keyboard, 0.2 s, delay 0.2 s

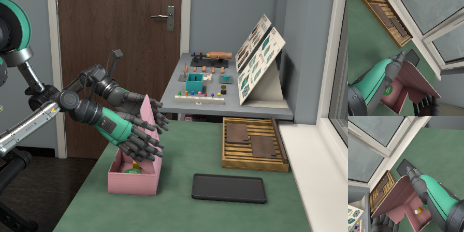R -79 428 1122, 54 28 79, 65 47 -60, 28, tips 54 106 72, 27 143 97, 4 154 102, -17 145 97, -40 123 84. L -79 427 1166, 37 27 -89, -75 -47 -46, 27, tips 54 -105 72, 27 -141 101, 4 -153 102, -17 -146 97, -40 -123 85. Base. Camera 603, 1 34 94, 100 -2 0

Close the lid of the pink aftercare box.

R> a15 f10 w2 k1 l8 z2 L> a15 f10 w1 k1 l8 z3 thumb 0 0 1 index 0 -1 -2 ring -1 0 0
